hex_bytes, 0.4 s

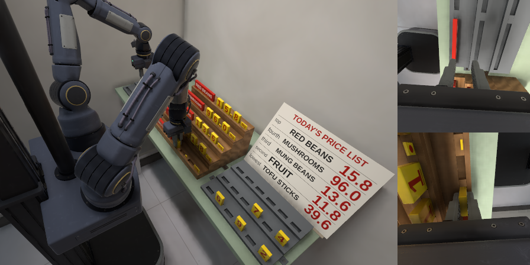R -40 715 714, 1 100 0, -82 0 -57, 11. L -216 581 1011, 0 100 0, 82 0 57, 27. Base. Camera 737, 5 67 74, 100 -8 0

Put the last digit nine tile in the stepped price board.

810801801800800800C09800800800800800800C04800800800
